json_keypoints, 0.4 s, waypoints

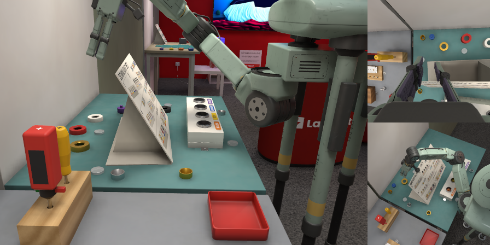R 714 30 315, 32 15 -93, 3 -99 -15, 27. Base. Camera 491 850 413, -1 -94 -34, -100 0 3
{"arm": {"points": [675.2, 11.8, 426.6, 713.4, 52.8, 318.0, 714.6, 6.4, 311.0]}, "base": [0.0, 0.0, 0.000]}

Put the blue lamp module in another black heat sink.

{"arm": {"points": [674.6, 11.1, 426.9, 713.0, 52.2, 318.4, 714.2, 5.8, 311.3]}, "base": [11.0, 19.7, 0.000]}
